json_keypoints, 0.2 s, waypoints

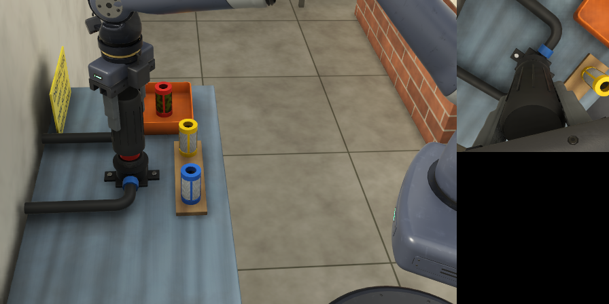R 658 164 971, 1 0 -100, -17 -98 0, 54. Camera 213 832 1569, 27 -71 -65, -92 -39 4
{"arm": {"points": [657.0, 164.4, 1091.3, 664.3, 200.4, 971.3, 651.5, 127.9, 971.4]}}

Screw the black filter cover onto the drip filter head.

{"arm": {"points": [656.7, 164.8, 1074.1, 663.5, 195.9, 954.2, 652.4, 133.2, 954.1]}}
